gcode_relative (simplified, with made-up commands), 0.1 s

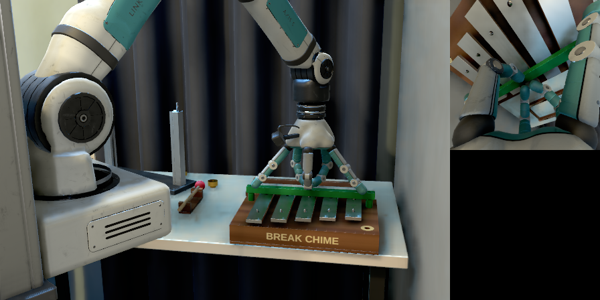R 595 -21 79, -4 -3 -100, 83 55 -5, 16, tips 0 -15 133, 110 -36 132, 9 13 133, -10 13 133, -109 -35 133. Base. Camera -286 -704 448, 66 71 -25, 73 -69 -2

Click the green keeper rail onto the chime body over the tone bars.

G91 G1 X0.0 Y0.0 Z-0.8 A0.0 B0.0 C0.0 S6.0
M100 (thumb) 0.0 2.6 0.0
M100 (middle) -1.0 -1.2 0.3
M100 (ring) 1.0 -1.5 0.3
